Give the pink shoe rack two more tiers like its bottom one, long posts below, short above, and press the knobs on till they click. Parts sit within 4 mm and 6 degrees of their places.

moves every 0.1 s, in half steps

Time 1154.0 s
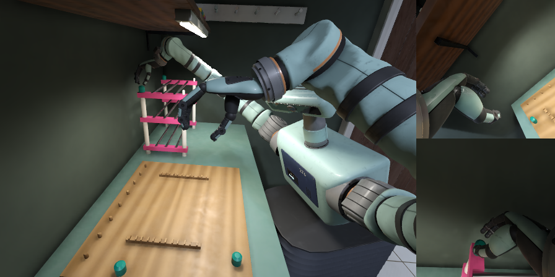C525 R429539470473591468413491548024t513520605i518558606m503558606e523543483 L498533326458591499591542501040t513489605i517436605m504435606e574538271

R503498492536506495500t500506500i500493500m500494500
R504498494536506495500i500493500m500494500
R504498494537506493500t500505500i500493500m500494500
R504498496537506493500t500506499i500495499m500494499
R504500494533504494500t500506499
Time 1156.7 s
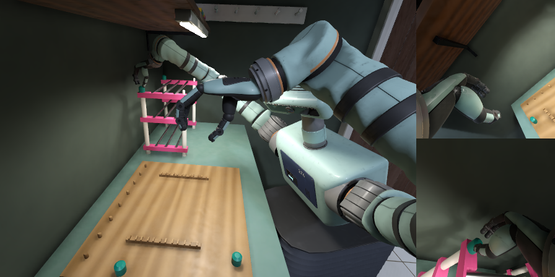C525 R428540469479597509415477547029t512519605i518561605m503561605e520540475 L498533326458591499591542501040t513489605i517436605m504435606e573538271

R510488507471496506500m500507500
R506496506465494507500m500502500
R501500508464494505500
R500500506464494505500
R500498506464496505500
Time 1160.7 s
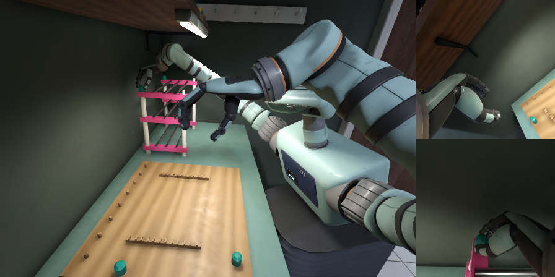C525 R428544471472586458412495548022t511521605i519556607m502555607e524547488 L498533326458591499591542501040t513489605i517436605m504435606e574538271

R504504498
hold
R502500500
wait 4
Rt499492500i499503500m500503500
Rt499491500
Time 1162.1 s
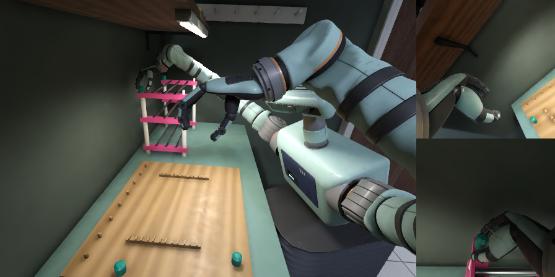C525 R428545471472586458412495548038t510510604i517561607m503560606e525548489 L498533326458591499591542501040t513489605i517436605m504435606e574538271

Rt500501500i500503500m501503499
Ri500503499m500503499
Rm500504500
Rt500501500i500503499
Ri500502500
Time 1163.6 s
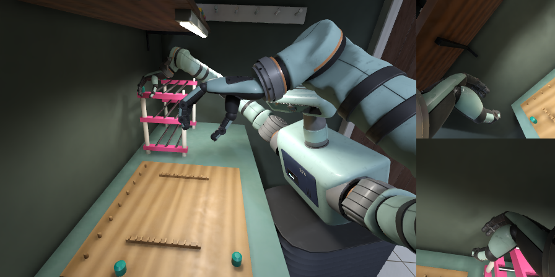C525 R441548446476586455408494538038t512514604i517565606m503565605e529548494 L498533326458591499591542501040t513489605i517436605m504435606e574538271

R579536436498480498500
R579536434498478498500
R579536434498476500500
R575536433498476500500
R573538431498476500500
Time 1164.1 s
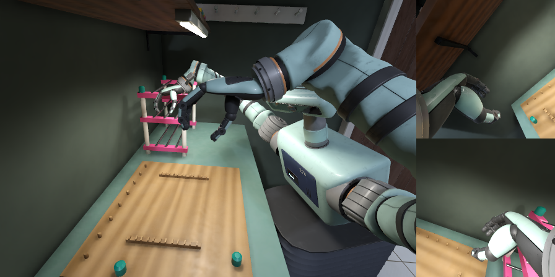C525 R462559428485585450402493519038t512514604i517565606m503565605e536551501 L498533326458591499591542501040t513489605i517436605m504435606e574538271

R568538427498474500500e502500500
R564540422498474498500
R558540418498474500500
R554538416498472500500
R552540416500472500500
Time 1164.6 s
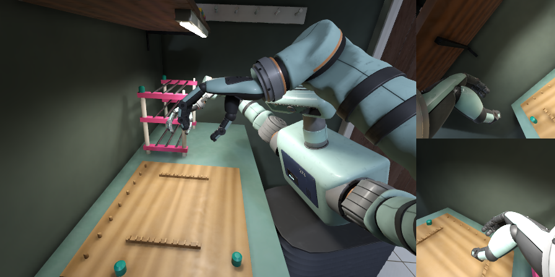C525 R479571406497585447400493495038t512514604i517565606m503565605e533551499 L498533326458591499591542501040t513489605i517436605m504435606e573538271

R549540413498474500500
R545540411498474500500
R543538409498474502500e448500446
R543538409498474502500e448500442
R545536411498474500500
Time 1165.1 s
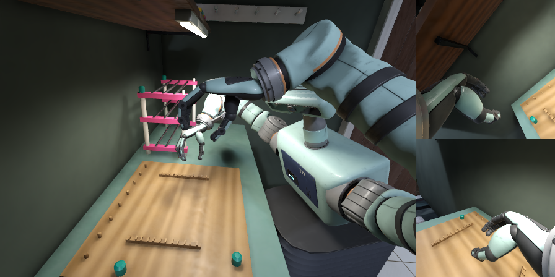C525 R492583381509584447405492470038t512514604i517565606m503565605e520550486 L498533326458591499591542501040t513489605i517436605m504435606e574538271

R545536411498476500500
R545536411498478502500
R547534411498478502500
R549534413498478500500
R552534414498480500500
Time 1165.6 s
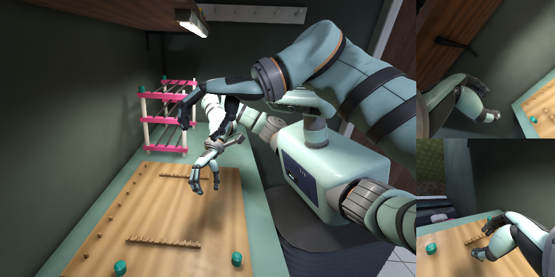C525 R504593359520584449413491452038t512514604i517565606m503565605e507554464 L498533326458591499591542501040t513489605i517436605m504435606e574538271

R554534416498482502500e470524412
R554534418498482502500e476528412
R552536420498484502500e483532410
R545534431498488500500e490530421
R538530447498492500500
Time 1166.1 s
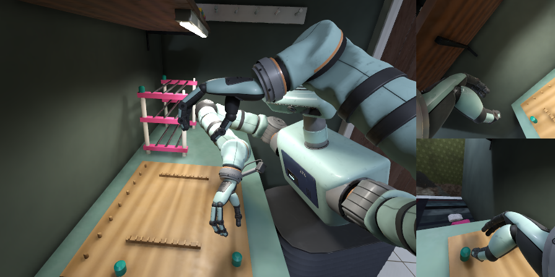C525 R520604334528584453423491437038t512514604i517565606m503565605e502561440 L498533326458591499591542501040t513489605i517436605m504435606e574538271

R527526466498494502500
R513522483
R506510494
hold
hold
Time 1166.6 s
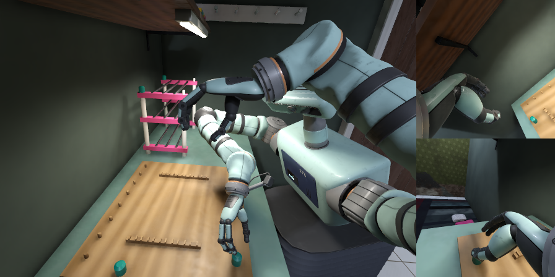C525 R524609329529584453425490435038t512514604i517565606m503565605e502565433 L498533326458591499591542501040t513489605i517436605m504435606e574538271

R502498502500498500500
hold
hold
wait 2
R502496504
R500496506
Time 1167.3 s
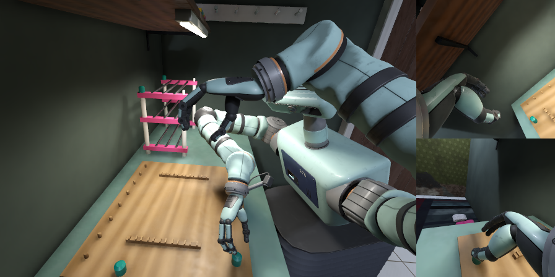C525 R523609329529584454425490435038t512514604i517565606m503565605e502565433 L498533326458591499591542501040t513489605i517436605m504435606e574538271

hold
hold
hold
R502512504
R502530504
R500540504
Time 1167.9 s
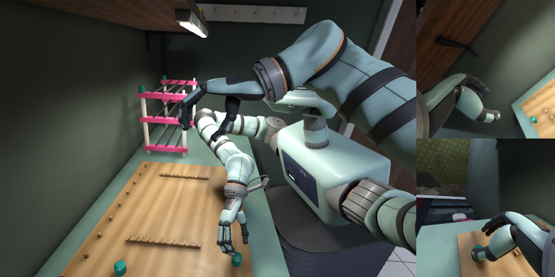C525 R523613330529584454425490434038t512514604i517565606m503565605e501569434 L498533326458591499591542501040t513489605i517436605m504435606e574538271

R500544504
R502536504
R504524502
R502510502
R502502502
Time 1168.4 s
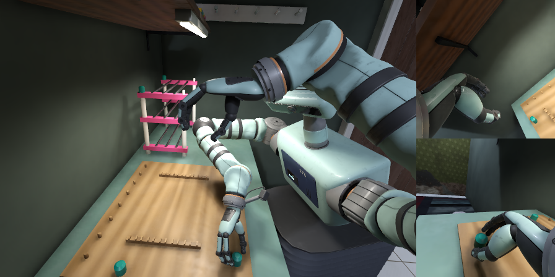C525 R523622330530584454425490434038t512514604i517565606m503565605e500576434 L498533326458591499591542501040t513489605i517436605m504435606e574538271

hold
hold
hold
Rt501507500i501497501m500497501
hold
Rt501507500
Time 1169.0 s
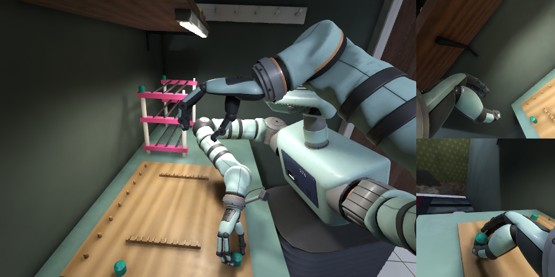C525 R523622330529584454425490435031t513519604i518562606m503562606e500577434 L498533326458591499591542501040t513489605i517436605m504435606e574538271

Rt501506500i501497501m500497501
Rt501506500m500497501
Rt501506500i500497500
Rt500504500i499495500m500496500
Rt500503500m500496500
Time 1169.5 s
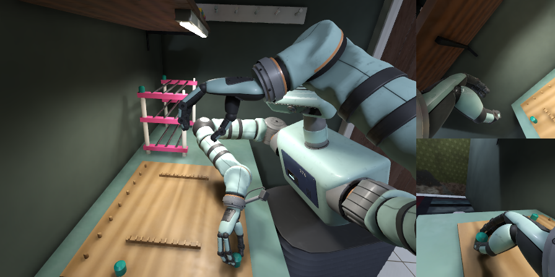C525 R523622330529584454425490435022t514525605i519559607m503558607e500577434 L498533326458591499591542501040t513489605i517436605m504435606e574538271

Rt500505499i499495499m500495499
Rt500506499i500494499m500495499
Rm500495499
Rt499507499
R502494502
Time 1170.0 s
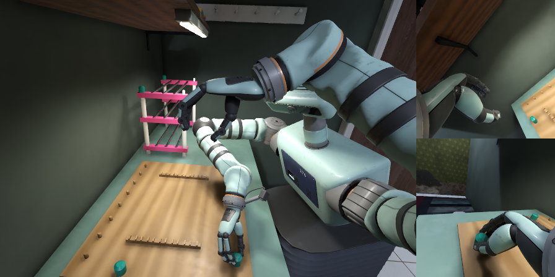C525 R523622330529584454425490435020t514524605i519557607m503556607e500577434 L498533326458591499591542501040t513489605i517436605m504435606e574538271

R502482502
R500468504
R495454514498502500500e503462516
R486444527498504500500
R472444548500506500500
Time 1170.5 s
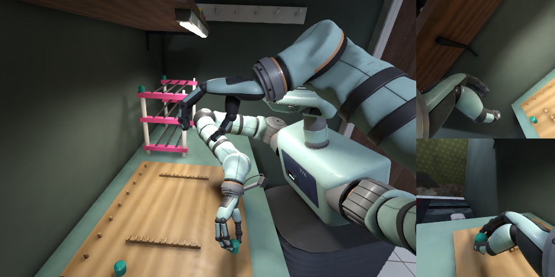C525 R520611334528583452424489436020t513524605i519557607m503556608e501568438 L498533326458591499591542501040t513489605i517436605m504435606e574538271

R461448567500506500500
R454452575500508500500
R454456577500508500500
R454458577500510500500
R454458577500510500500
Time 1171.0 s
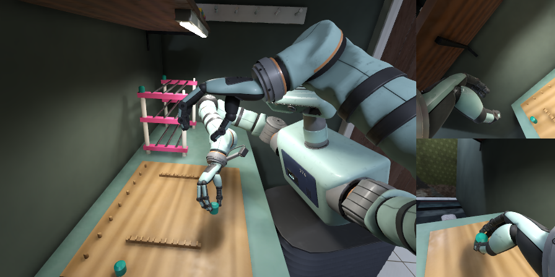C525 R507599354524583450419489443020t513524605i519557607m503556608e505560461 L498533326458591499591542501040t513489605i517436605m504435606e574538271

R454460579502510500500
R454460577502510500500e537478573
R454456575500510500500e541482567
R454456575500512500500e542486561
R454456575500510500500
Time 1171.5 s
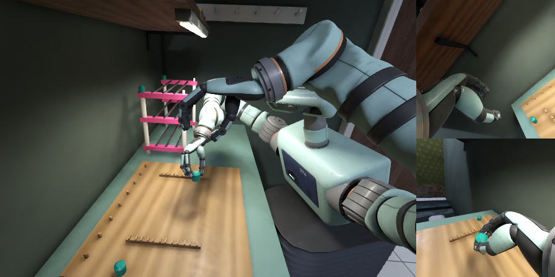C525 R493588375519583448413489452020t513524605i519557607m503556608e516554482 L498533326458591499591542501040t513489605i517436605m504435606e574538271

R457454573500508502500
R461458567502508502500
R466462560502506500500
R472468548500504500500
R479476535500504500500
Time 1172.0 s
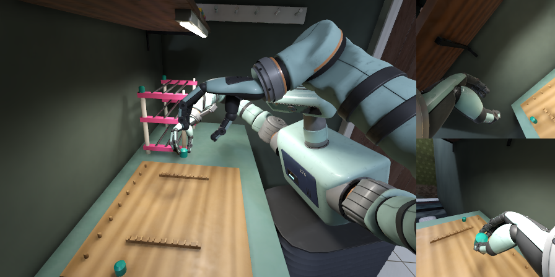C525 R483578392516583447411489457020t513524605i519557607m503556608e525554493 L498533326458591499591542501040t513489605i517436605m504435606e574538271

R489486519
hold
hold
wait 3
R502496498
R502496496
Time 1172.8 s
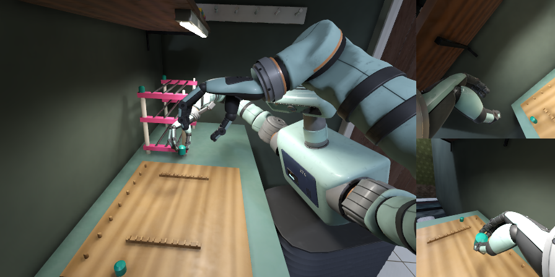C525 R482578393515583447410489457020t513524605i519557607m503556608e526554494 L498533326458591499591542501040t513489605i517436605m504435606e574538271

R502498498
hold
hold
hold
B498494497
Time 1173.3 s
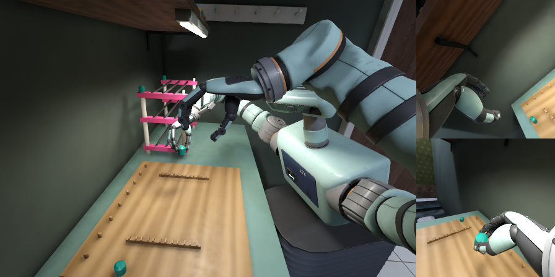C525 R482578393515583447410489457020t513524605i519557607m503556608e526554494 L498533326458591499591542501040t513489605i517436605m504435606e574538271

B494484491
B489473486
B485462480
B482454476
B479448472
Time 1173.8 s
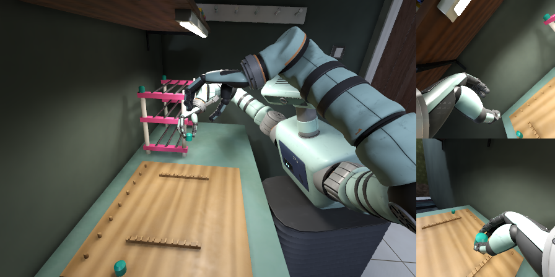C525 R486578419512583446408489463020t513524605i519557607m503556608e536554518 L498533351458591502590542495040t513489605i517436605m504435606e570537292

B477444470
B476442469
B477443469
B478445470
B480450473
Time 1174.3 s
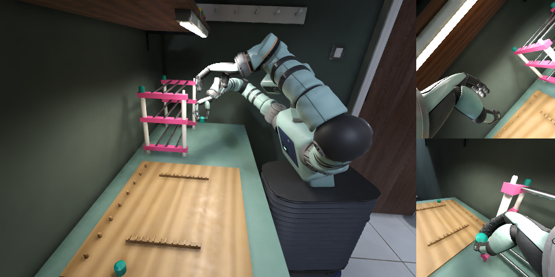C525 R499578473505583445404489475020t513524605i519557607m503556608e559554560 L502533404458591507589542484040t513489605i517436605m504435606e566538331

B483457477
B486467482
B490477487
B495487493
hold
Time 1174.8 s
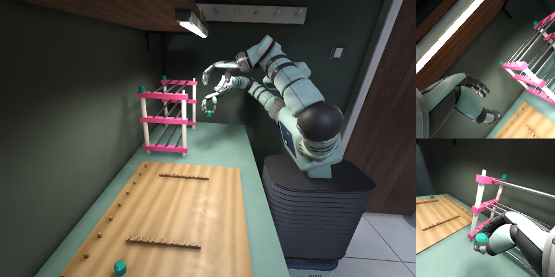C525 R506577494502583444403489480020t513524605i519557607m503556608e572554580 L506532425459591509588542479040t513489605i517436605m504435606e566538352

hold
hold
hold
hold
hold
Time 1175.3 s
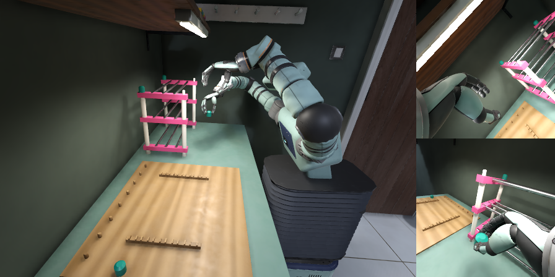C525 R506578493502583445403489480020t513524605i519557607m503556608e573554581 L506533424459591509588542479040t513489605i517436605m504435606e566538353

hold
hold
hold
hold
R497486520
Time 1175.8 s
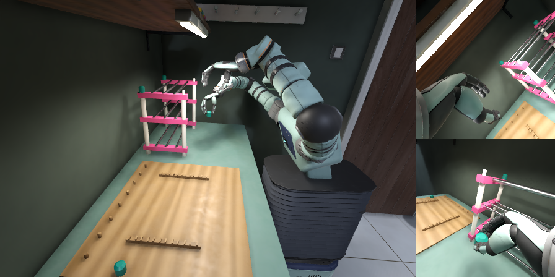C525 R505577493502583445403489480020t513524605i519557607m503556608e573554581 L506533424459591510588542479040t513489605i517436605m504435606e566538353

R491472539500502500500
R486458553500506500500
R483446563500508500500
R481438571500508500500
R478436577500510500500
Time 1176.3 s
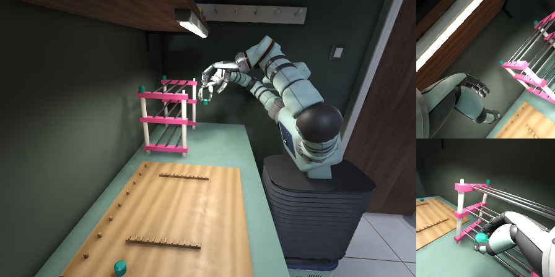C525 R500564511499583444402489486020t513524605i519557607m503556608e578553583 L506533424459591510588542479040t513489605i517436605m504435606e566538352

R476438580502512500500
R476440580502512500500
R476442582500512500500
R476444584500512500500
R476448584500512502500
